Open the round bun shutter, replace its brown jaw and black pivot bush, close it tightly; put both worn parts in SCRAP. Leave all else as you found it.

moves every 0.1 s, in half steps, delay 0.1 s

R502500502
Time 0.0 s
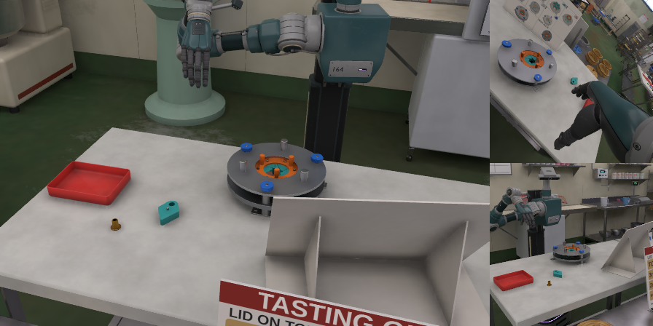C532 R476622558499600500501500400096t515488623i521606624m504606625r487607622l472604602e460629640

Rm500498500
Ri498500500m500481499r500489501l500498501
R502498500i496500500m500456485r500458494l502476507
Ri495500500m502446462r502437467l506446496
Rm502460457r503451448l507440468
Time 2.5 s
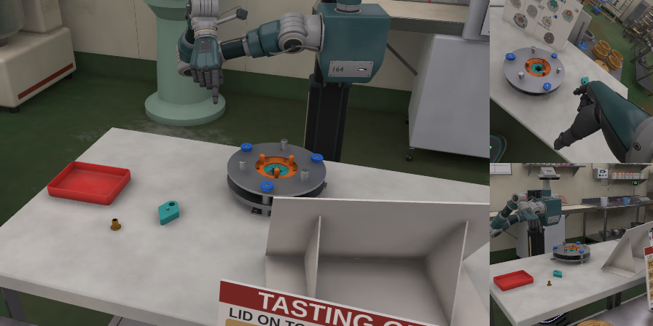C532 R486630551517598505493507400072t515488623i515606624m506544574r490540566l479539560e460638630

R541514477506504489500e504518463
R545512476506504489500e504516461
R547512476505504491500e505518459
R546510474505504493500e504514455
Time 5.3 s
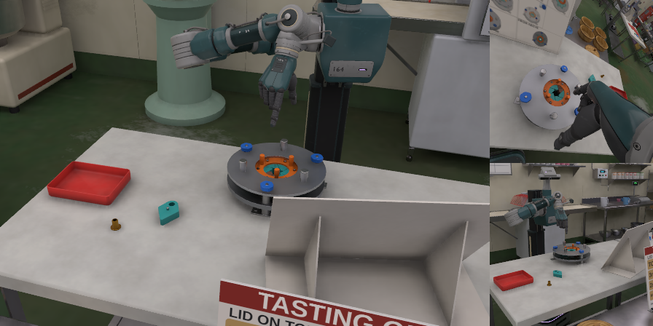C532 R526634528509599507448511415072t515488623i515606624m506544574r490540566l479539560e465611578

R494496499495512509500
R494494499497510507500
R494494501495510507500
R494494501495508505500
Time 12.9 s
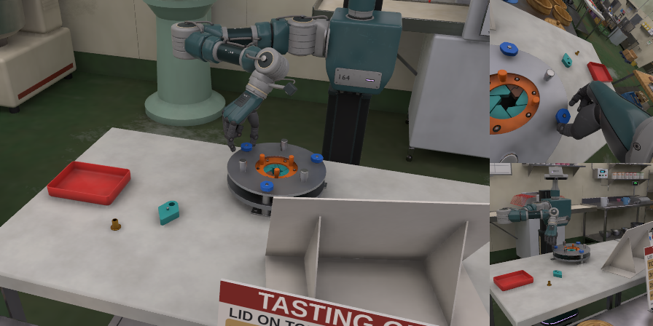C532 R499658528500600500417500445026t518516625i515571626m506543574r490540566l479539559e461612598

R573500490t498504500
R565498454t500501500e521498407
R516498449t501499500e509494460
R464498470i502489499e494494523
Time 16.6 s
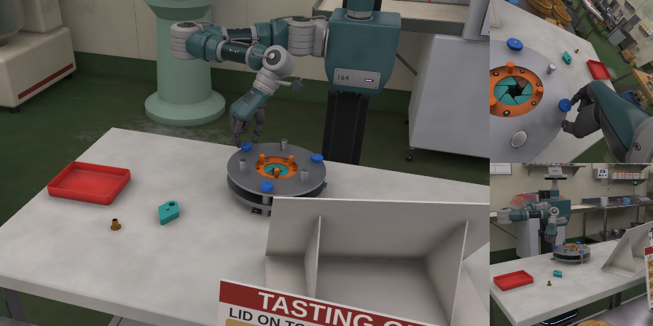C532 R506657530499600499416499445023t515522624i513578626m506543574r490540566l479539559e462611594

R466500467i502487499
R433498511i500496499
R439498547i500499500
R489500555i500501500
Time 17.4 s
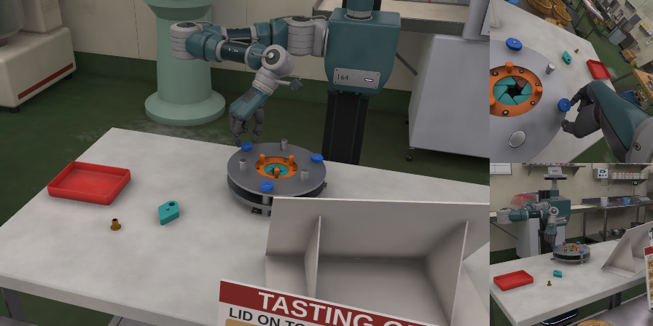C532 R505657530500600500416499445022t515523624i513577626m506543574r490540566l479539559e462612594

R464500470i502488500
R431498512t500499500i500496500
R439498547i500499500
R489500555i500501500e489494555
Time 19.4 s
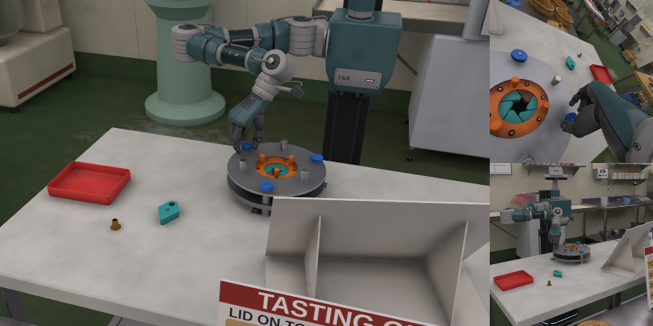C532 R502657523500600500417500444024t520518625i515570625m506543574r490540566l479539559e462611594

R541500536t492511498
R572500492t498504499
R563500455e521498407
R517500446t501499500e511494458
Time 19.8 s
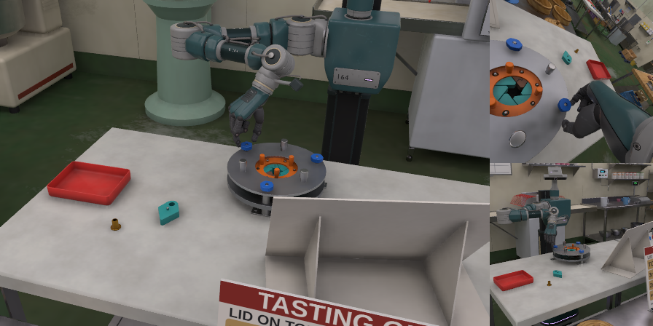C532 R505657530500600500416499445022t514523624i514577625m506543574r490540566l479539559e462612594

R466500467i502488499
R433496513i500496500
R439498549i500499500
R489498555t495504500
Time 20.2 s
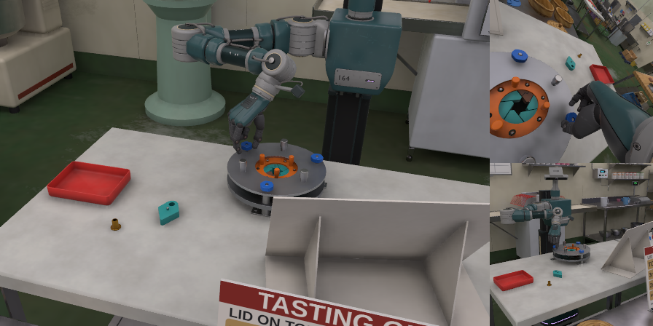C532 R502657523500600500417500444023t520518625i515570625m506543574r490540566l479539559e462611594

R538500534t494510499i500501500
R571500490t499504500
R565500454t500501500
R518498448
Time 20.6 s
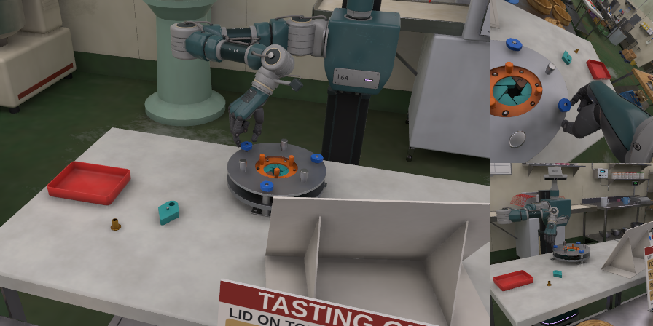C532 R505657530500600500416499445022t514523624i514577626m506543574r490540566l479539559e462612594

R470498467i502488499e495496517
R460498505i500496500e488494547
R485498533i500499500e491496540
R503498530t499500500i500501500
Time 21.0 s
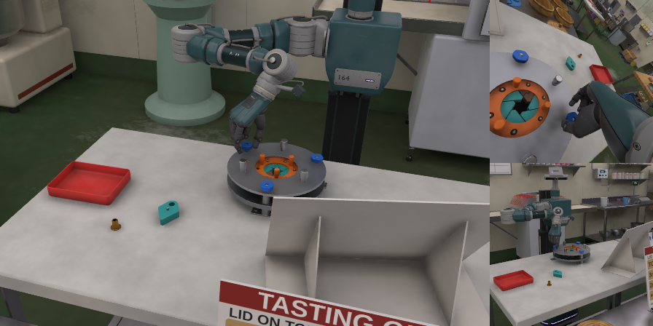C532 R504657523500600500417500444019t516522624i515570625m506543574r490540566l479539559e463611591

hold
hold
hold
R502500502
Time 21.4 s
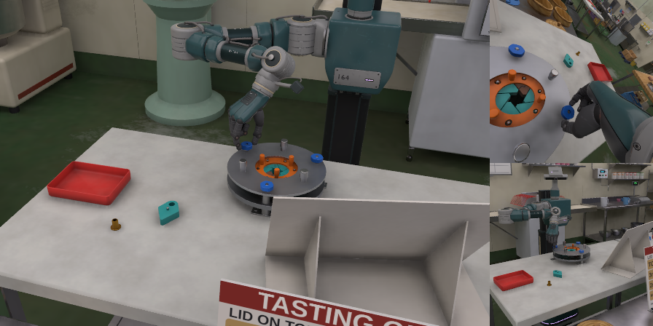C532 R504657527500600500417500445020t515522624i515571625m506543574r490540566l479539559e462611594

hold
R502500502
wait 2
R506500521
R514500532
R533498505
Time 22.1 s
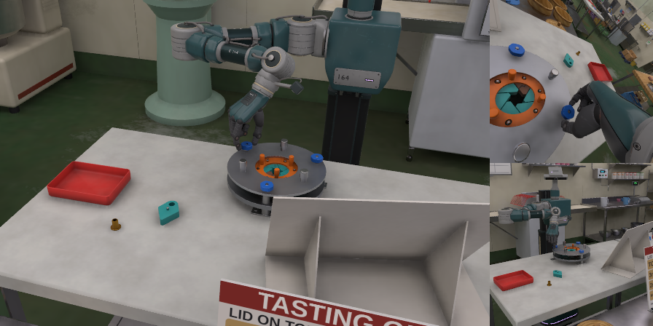C532 R504657527500600500417500444020t515522624i515571625m506543574r490540566l479539559e462611595

R547500464
R514500449i501491500
R466500465i502487500
R433498511i501496500
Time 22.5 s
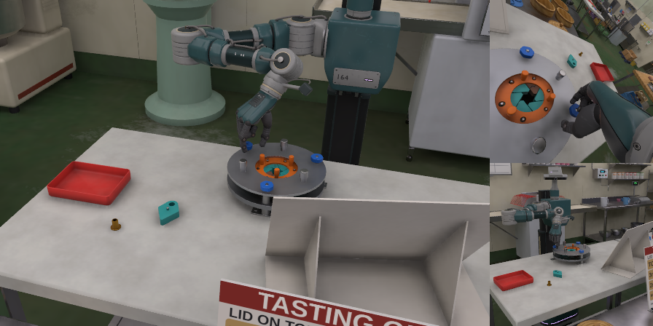C532 R509657524500600500417500444021t515522624i515574625m506543574r490540566l479539559e464612587

R439498547i500500499
R489500555i500502500
R540500534t493511499e500496490
R573500490t498504499e513496423
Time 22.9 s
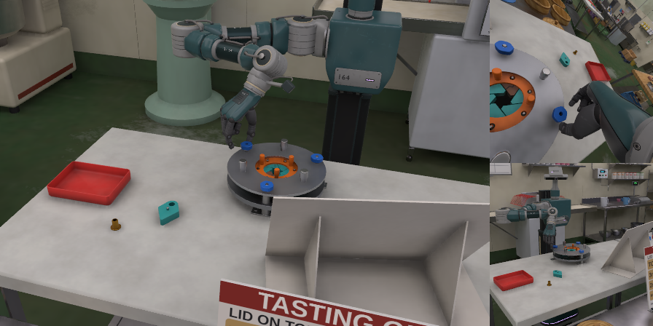C532 R499657530500600500417500445023t516519625i516571625m506543574r490540566l479539559e461612601

R565498454t500501500e521496407
R516500451i501493499
R466500469i501489499
R458498505i499497500
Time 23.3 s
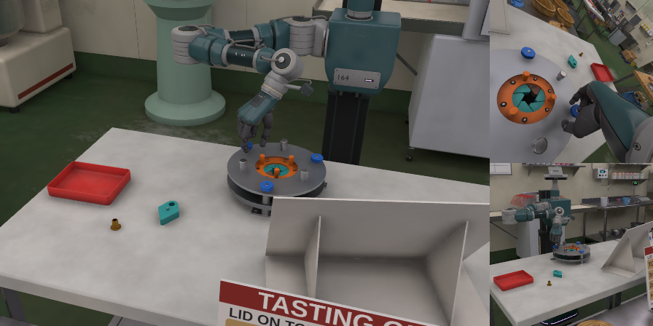C532 R509657523500600500417500444020t515523624i515573626m506543574r490540566l479539559e464611587

R485498531i499500500
R505498528
R506500511i500501500
hold
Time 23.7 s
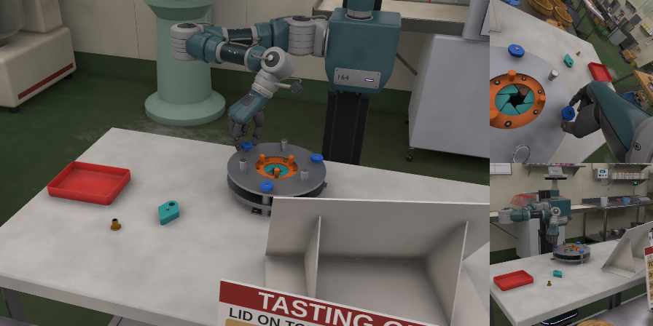C532 R504657526500600500417500444020t515522625i515571625m506543574r490540566l479539559e462611594

hold
Rt500503500i500497500
Rt500506500i500495500
Ri500494500
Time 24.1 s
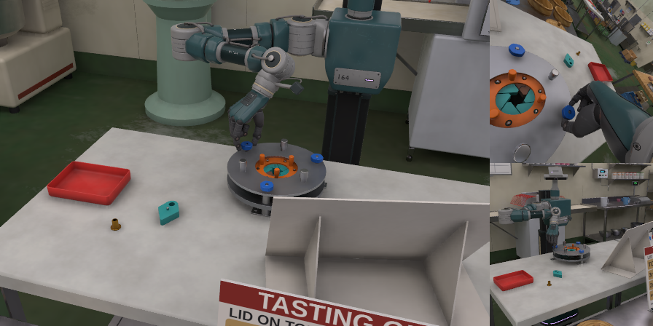C532 R504657527500600500417500444018t515524625i515570626m506543574r490540566l479539559e462611594

Rt500501500i500498500
Rt500509498i501490498m500500499r500500499l500500499
Rt502518495i503482495m500500497r500500497l501500497
R502498502500498500500t502524492i503477492
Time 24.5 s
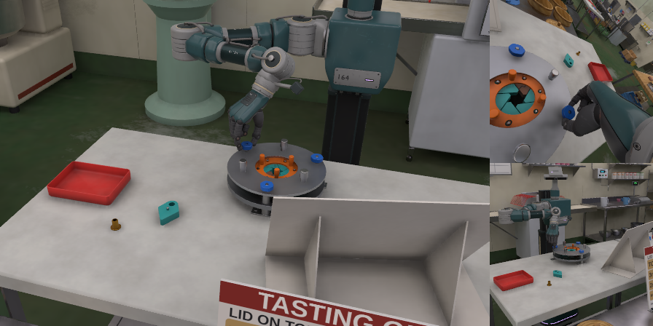C532 R504657527500600500417500444015t515525625i515568626m506543574r490540565l478539559e462611594

R502494502500494500500i503478492m500500497r500500497l501501497
R502490502500482500500t503524493i504476492m500500497r500500497
R504492501500446500500m500500497l500500498
R503494504500410500500m500500497r500500497l500500498
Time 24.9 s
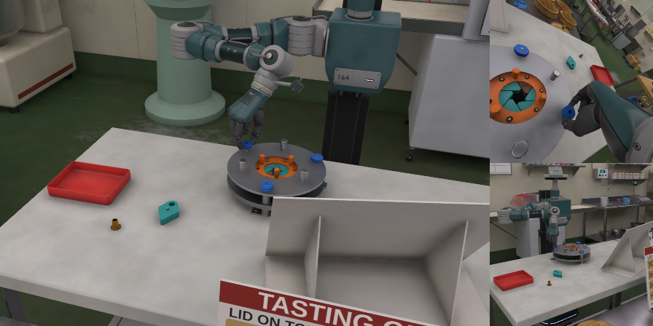C532 R504656526500600500423500436013t515527624i516567626m507543569r490540561l479540555e462611596

R503496504498394500500
R503494504498396498500t503524492m500500497r500501497l500501498
R502492502498428498500
R502486502t503522492m500500497l500501498
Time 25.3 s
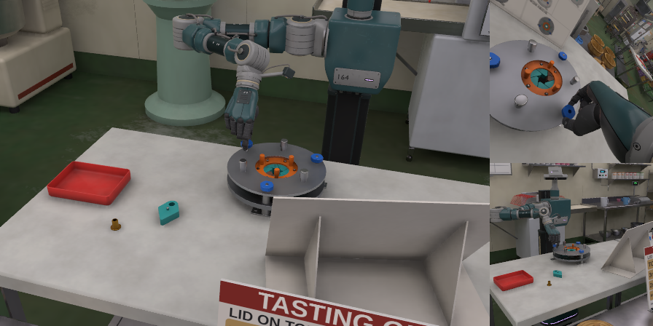C532 R504656527500600501483501402013t515528624i516568626m507543566r490540558l479540553e460611616

R504484501498494500500m500501498r500501499
R504482501
R502486502
Rm500501499r499501499l500501500
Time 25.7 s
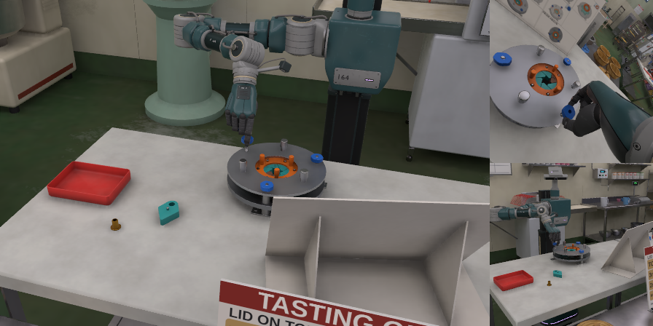C532 R504652527499600500489500401013t515527624i516567626m507544563r490541557l478541551e461611620

hold
hold
R519486495
R538474487
R559474480
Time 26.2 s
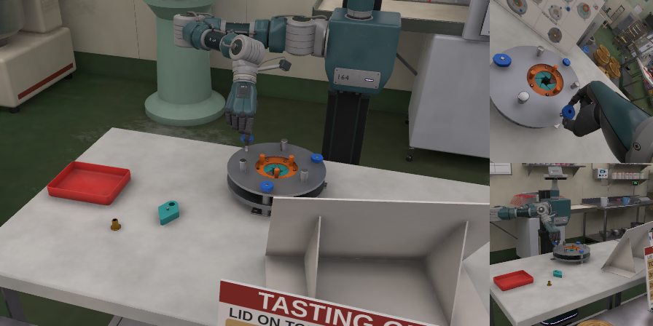C532 R505651527500600500489500401014t515527624i516567626m507545562r490542556l478542551e461611619

R573482475t504523493r500501500e501486425
R591490472
R603496470
R611502471
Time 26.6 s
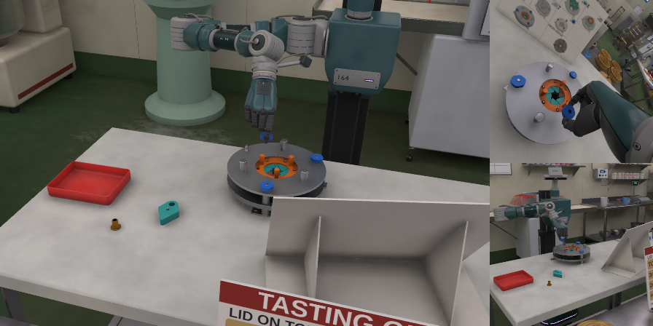C532 R519647521500600500489500401014t516527624i516567626m507545562r490543556l478542551e461608601

R611506473
R612508477e552488376
R612512481
R613514485
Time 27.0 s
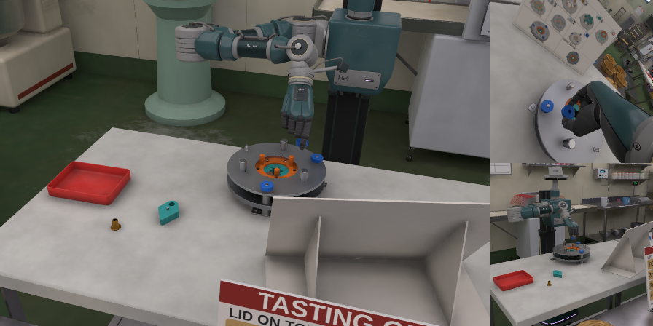C532 R541649515500600500489500401014t516527624i516567626m507545562r490543556l478542551e469606574

R614518489
R612520493498498500500
R613526497e594504411
R612530501
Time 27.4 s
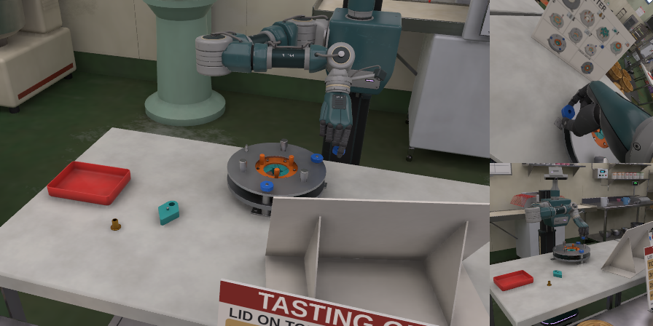C532 R562652512500600500489499401014t516527624i516567626m507545562r490543556l478542551e486607551

R608532504
R605540507
R598550506498500500500
R576558505
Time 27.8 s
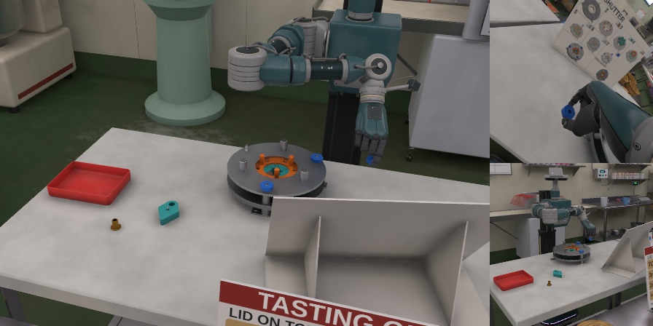C532 R587659512499600499490499401014t516527624i516567626m507545562r490543556l478542551e507610535

R552560505e556532482
R525554504e527528493
R509544503500500500500e508522499
R500534502e498516500
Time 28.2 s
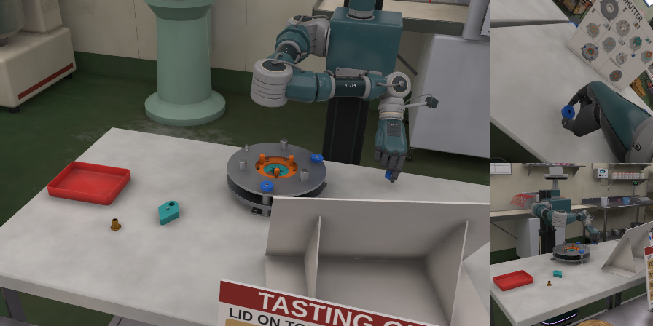C532 R599671512499600498490498401014t516527624i516567626m507545562r490543556l478542551e520616530

R500520502e502510502
R502510502
hold
hold
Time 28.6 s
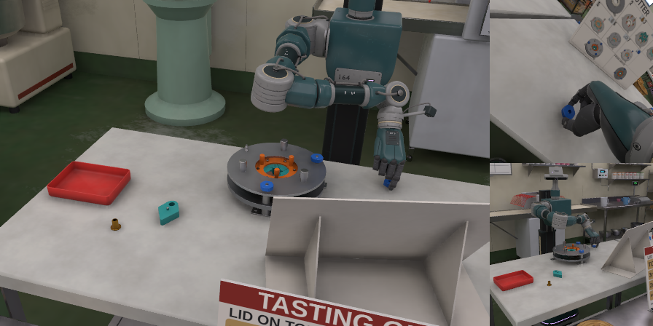C532 R598676512499600498489498401014t516527624i516567626m507545562r490543556l478542551e520619530

R502500502t503518495i501482494
Rt501506499i500494499
Rt500499500i501500500
R500496502i501501500
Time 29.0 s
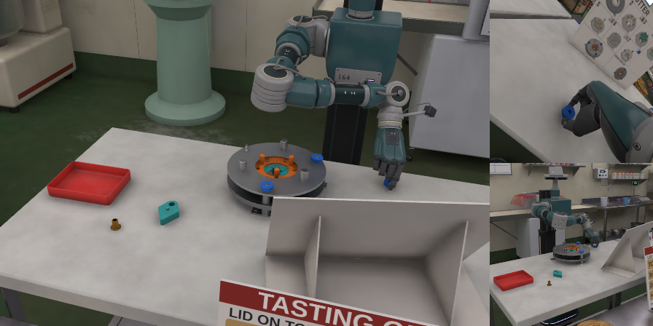C532 R598676512499600498489498401015t516526625i515567626m507545562r490543556l478542551e520619530

R500488502t500499500i501502500
R502478502t500498500i501502500
R502466502t499494500i500505500m500499502r500499501l500499501
R498456498t499493500i499506500m500499505r500498504l500500503
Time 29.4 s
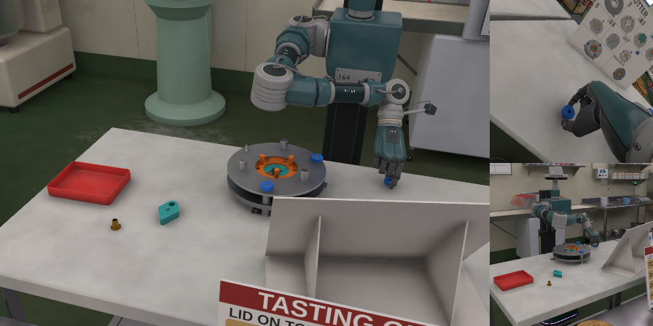C532 R598674512499600499489498401018t516524625i517570626m507545562r490543556l478542551e520618530

R481448493500498500500i499504500m500499506r500499503l500499504
R463440486500496500500t500498500m500500506r500499506l501498506
R439438478500496500500m500500506r500499505l501498503
R422444471500496500500m500500505r500499505l500500502e414460541
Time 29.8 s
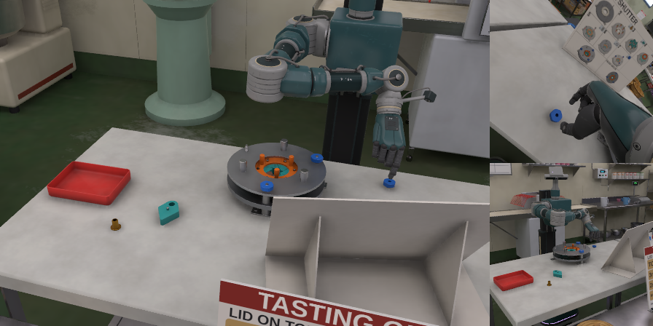C532 R594664511499600498491498400027t515518625i516575626m507544569r490541561l478540556e515613532

R411452466500494500500r500500502l500500502
R409456467500494500500r500500502
R407462465500494500500
R407468463500494500500
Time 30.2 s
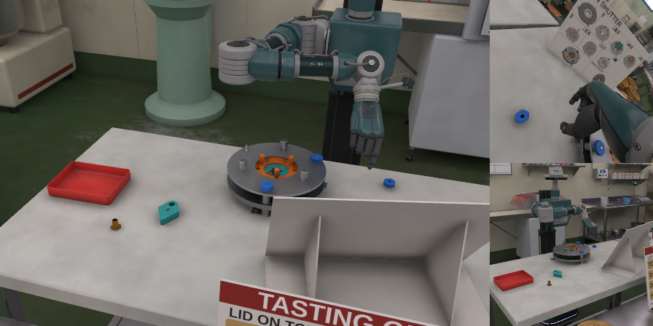C532 R577653504499600499495499400027t515518625i516575626m507544574r490540565l478540559e496606542

R405474463
R405476463500496500500l501499500
R402480462500494500500e444500566
R402486462500494500500e450496565
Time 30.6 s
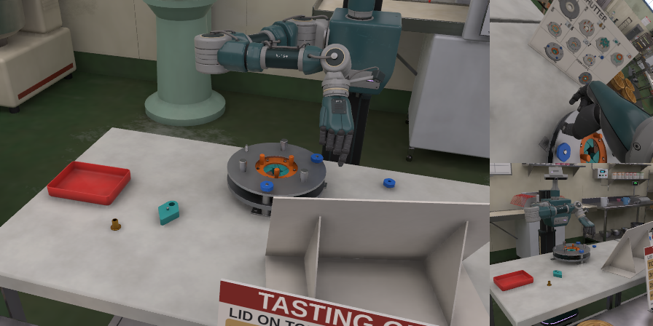C532 R559648498500600499498499400027t515518625i516575626m507544574r490540566l478540559e481606555

R400490462500496500500e457504560
R402494462500496500500e468510550
R402504462500494500500e473510545
R405514465500494500500
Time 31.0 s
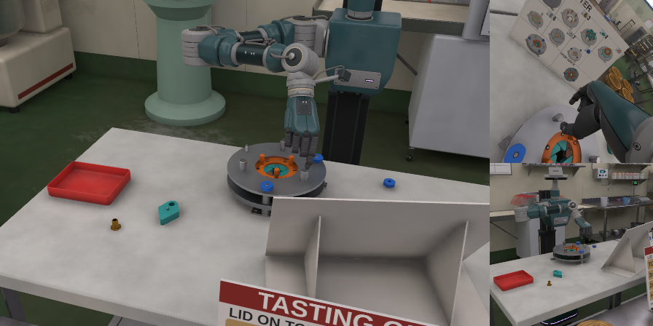C532 R535645489500600500502500400027t515518625i516575626m507544574r490540566l479539559e473606568

R416524470500496500500
R435536476500496500500
R463542486
R487542496
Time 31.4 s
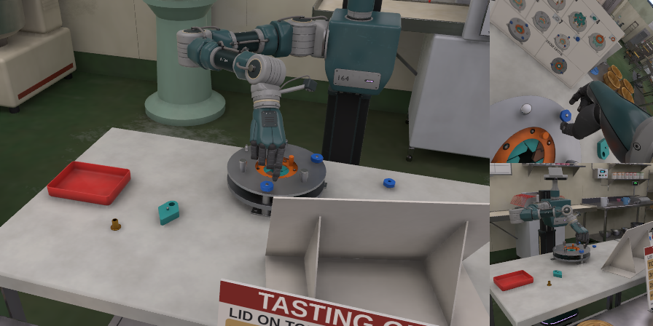C532 R517650482501600500506500400027t515518625i516575626m507544574r490540566l479539559e469609574

R500536500
R502528502
R502516502
hold
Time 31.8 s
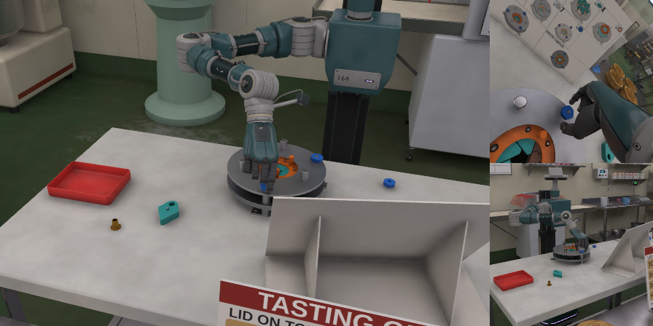C532 R515658481500600500506500400027t515518625i516575626m507544574r490540566l479539559e468613575

hold
hold
R502498502
hold
R502496500
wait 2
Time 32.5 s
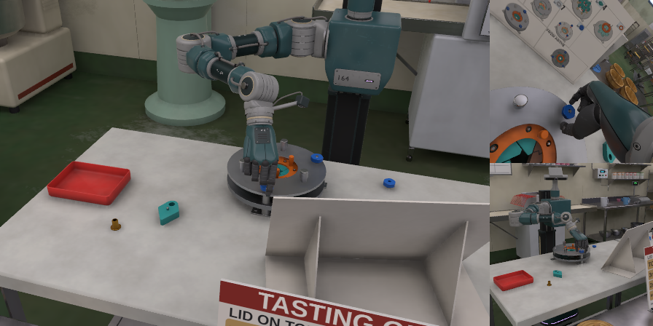C532 R515658482500600500506500400027t515518625i516575626m507544574r490540566l479539559e468613575

hold
R488498514t500502500i500497500
R482498525498498502500t500510498i500489498m500500499r500500499
R515498530t499503500i499497500m500500501r500501500
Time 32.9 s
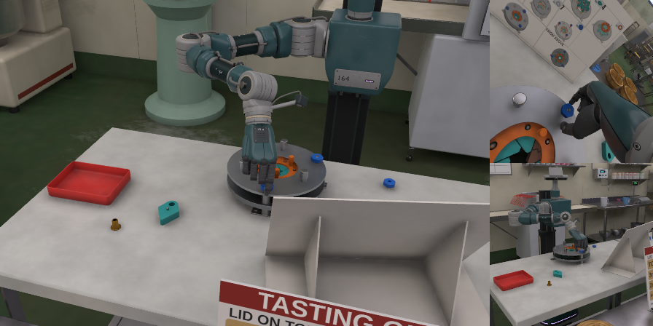C532 R513658483500600500506500400025t515519625i516574626m507544574r490540566l479539559e468613576

R556500521500500500500t500505499i500490498m500499500
R557500486t501513497i504476495m500500498r500500497l500501498e518494460
R518500452t502526492i506462489m500500497r500500497l501500497
R462498446t503531488i505468487m500500497r500500497l501500497
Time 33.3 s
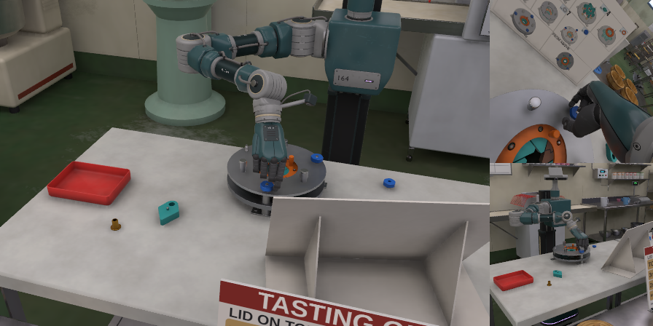C532 R520658484500600499507499400013t515527623i515568625m507543573r490541565l479539559e469613575

R434500471t498486503i498516504m500500502r500500502l500500502
R440500516t491479505r500500502l500500502
R471498556t482471506i497521506r500500502
R516496568t476465507r500500501l500500501
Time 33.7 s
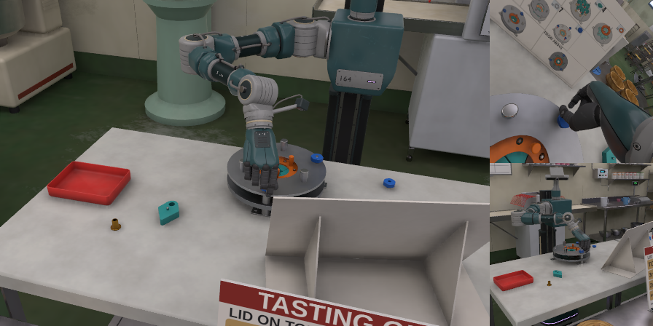C532 R515658478501600499508499400000t534545617i516567624m507544573r490540565l479539559e469613573

R541502548t472462506
R543510489t489489500
R518510450t502507500i502486500e522496452
R469504446t506512500i501490499
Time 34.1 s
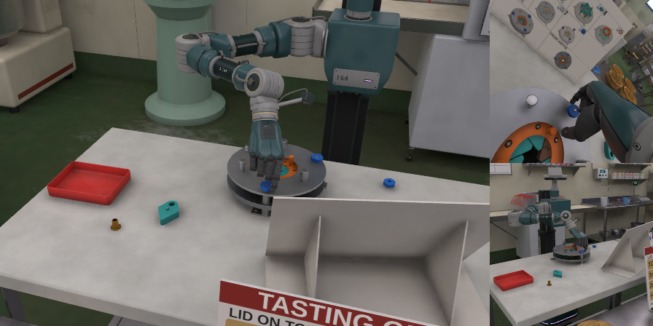C532 R518657484500600499506499400036t508509625i514577626m507544574r490540566l479539559e468613576

R438496472t505509500i500498500
R451496521t501510499i500501500
R491498554t499513498
R544498557t500504499i500501500
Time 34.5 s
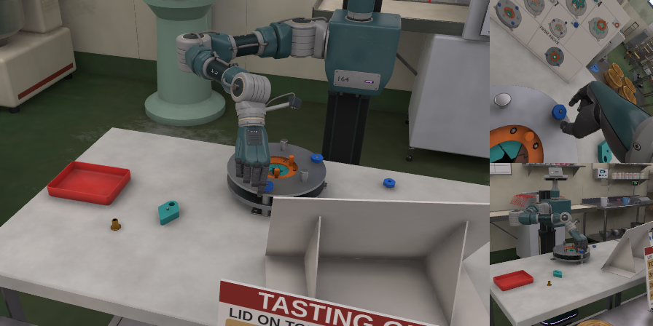C532 R510658480500600500507500400021t515521625i515570625m507544574r490540566l479539559e468613575

R572496532
R560500486t500498501
R518500452i503486499
R460500446i501496499e510494478
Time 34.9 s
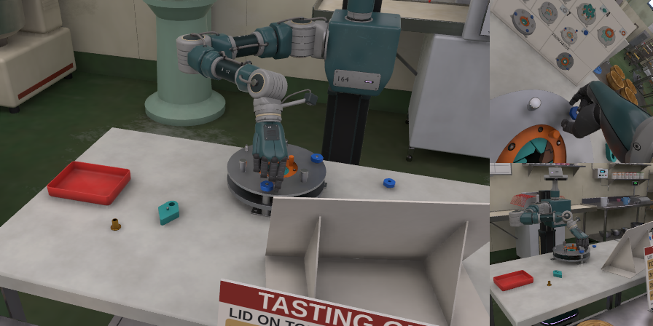C532 R520658482500600499507499400020t515523624i515572625m507544574r490540566l479539559e469613574

R434500471i499500500e497496507
R446498519t495505499
R482502552t490512499
R542502556
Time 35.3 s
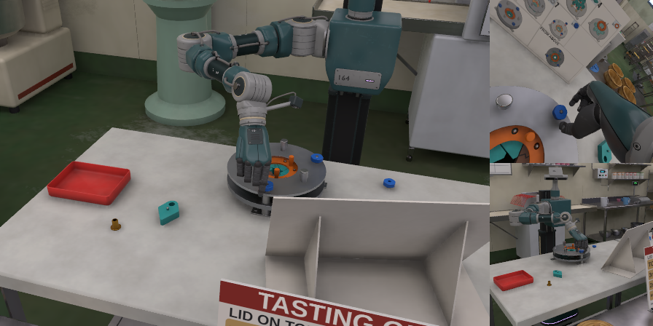C532 R511658480500600500506500400022t516520625i515571625m507544574r490540566l479539559e469613575

R574496532t499501500
R562496485t501499500i502494500
R520498452i503486499
R460498446i501495500e510494478
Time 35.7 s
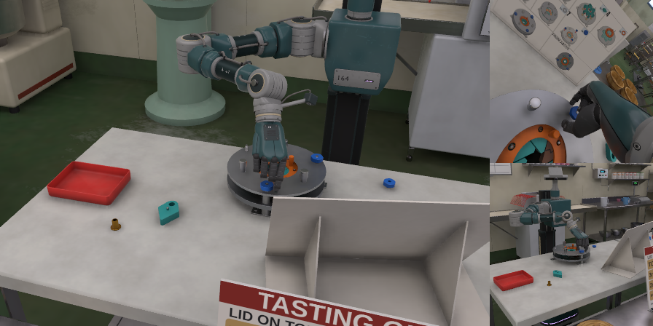C532 R520658484500600499507499400021t514523624i514575626m507544574r490540566l479539559e469613574

R432500471i500499500
R446498517i499501500
R484500551t491512499i500501500
R544500555t497506499i500501500
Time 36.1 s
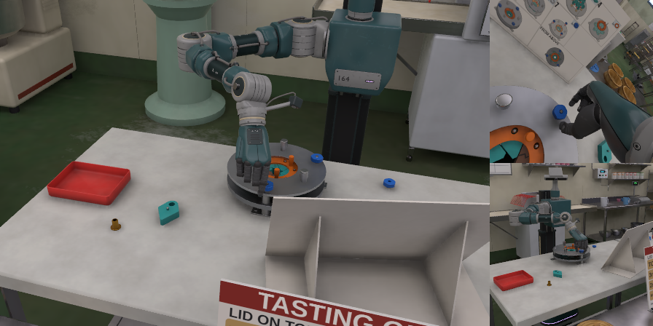C532 R511658480500600500506500400022t516520625i515571625m507544574r490540566l479539559e469613575

R572496532t499502500
R560498486
R518500452t501499500i503487499
R460500446i501495499
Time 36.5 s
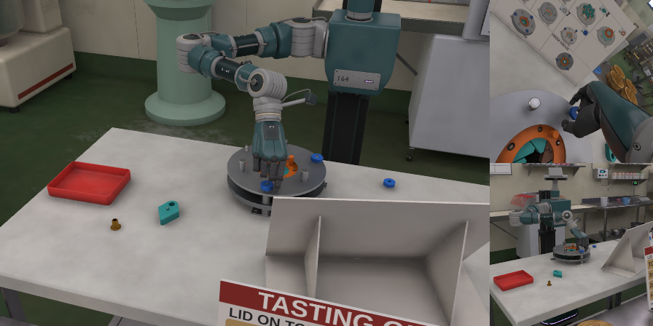C532 R520657482500600499507499400020t514523624i515573626m507544574r490540566l479539559e469613574

R434500471i500499500e495500509
R446498519t495505499e480494540
R484500551t490512499i499501500
R544500555
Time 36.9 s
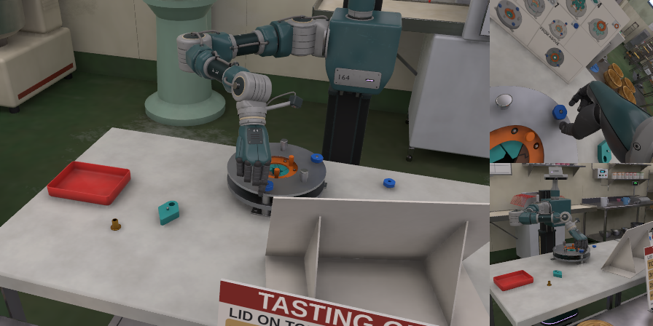C532 R510658480500600500506500400022t516520624i515571625m507544574r490540566l479539559e469613575

R572496530t500501500
R560498486
R518498452i503487499
R460498446i501495500
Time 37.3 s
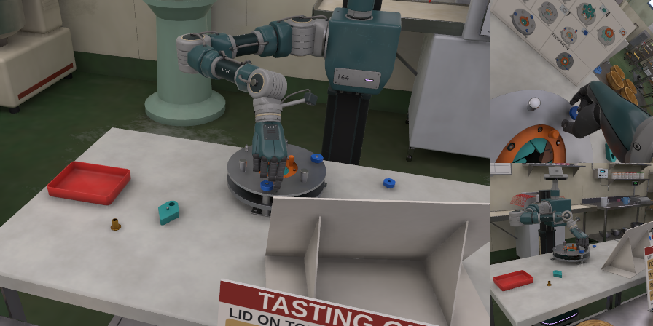C532 R520657482500600499507499400020t515523624i515573625m507544574r490540566l479539559e469613574

R431500465i500499500
R441500486
Rt491513499i500501500
Rt496508499
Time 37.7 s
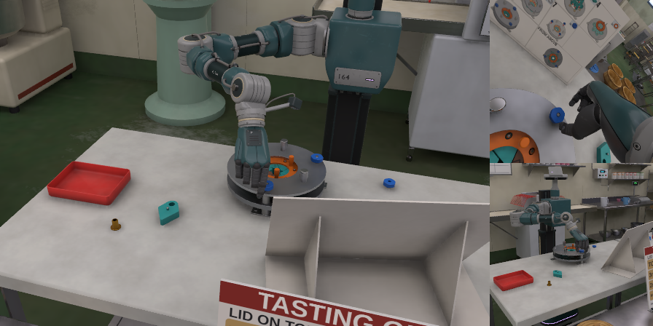C532 R510657476500600500506500400022t516519624i515571625m507544574r490540566l479539559e469614573

Rt499502500
R505496503t501499500
hold
R503500520e494492511
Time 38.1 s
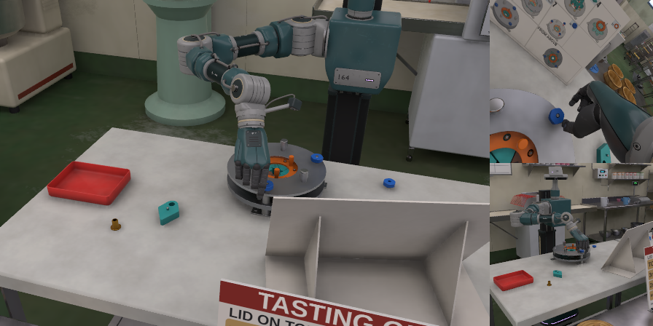C532 R510657476500600500507500400019t515523624i515571625m507544574r490540566l479539559e469614573

R511500551
R531496564
R561496548
R566500507
